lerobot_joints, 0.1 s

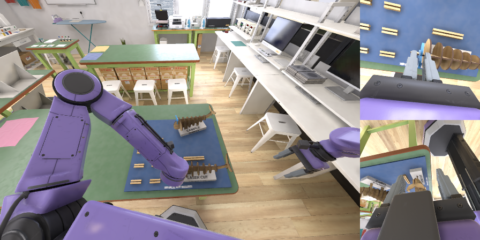R joints 160 43 -16 107 1 -66 77, 404 -381 243, -10 41 -91, -97 -24 0, 70. L joints 117 19 53 139 44 82 113, 335 79 182, 39 10 -91, 24 -97 0, 16. Torso joints 787. Base. Camera 127 15 761, 65 13 -75, 20 -98 0
{"right_j1.pos": 160.1, "right_j2.pos": 43.3, "right_j3.pos": -15.6, "right_j4.pos": 107.5, "right_j5.pos": 1.0, "right_j6.pos": -66.2, "right_j7.pos": 77.1, "right_grip.pos": 74, "left_j1.pos": 117.0, "left_j2.pos": 18.6, "left_j3.pos": 53.0, "left_j4.pos": 139.1, "left_j5.pos": 43.6, "left_j6.pos": 81.9, "left_j7.pos": 113.1, "left_grip.pos": 17, "t1.pos": 787.5, "forward.pos": 0.0, "left.pos": 0.0, "turn_left.pos": 0.0}

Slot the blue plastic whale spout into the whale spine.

{"right_j1.pos": 160.1, "right_j2.pos": 43.3, "right_j3.pos": -15.6, "right_j4.pos": 107.5, "right_j5.pos": 1.0, "right_j6.pos": -66.1, "right_j7.pos": 77.1, "right_grip.pos": 74, "left_j1.pos": 117.5, "left_j2.pos": 18.8, "left_j3.pos": 53.5, "left_j4.pos": 139.5, "left_j5.pos": 44.1, "left_j6.pos": 82.2, "left_j7.pos": 112.8, "left_grip.pos": 17, "t1.pos": 787.6, "forward.pos": 0.0, "left.pos": 0.0, "turn_left.pos": 0.0}
